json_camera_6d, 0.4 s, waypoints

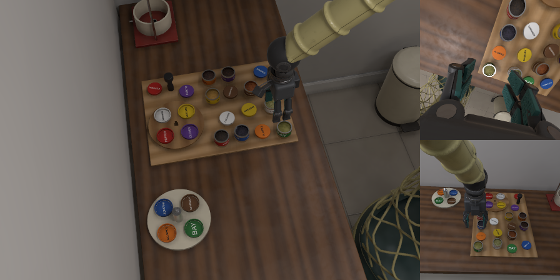R 196 -98 1374, 5 50 87, -23 -84 49, 64. Base. Camera 1341, -5 -50 -87
{"arm": {"position": [0.196, -0.098, 1.374], "rotation": [-0.972, 0.224, -0.071, -0.230, -0.838, 0.494], "gripper": 0.064}, "base": [0.000, 0.000, 0.000]}

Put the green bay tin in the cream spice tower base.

{"arm": {"position": [0.235, -0.054, 1.483], "rotation": [-0.995, 0.104, 0.005, -0.088, -0.861, 0.500], "gripper": 0.064}, "base": [0.000, 0.000, 0.000]}
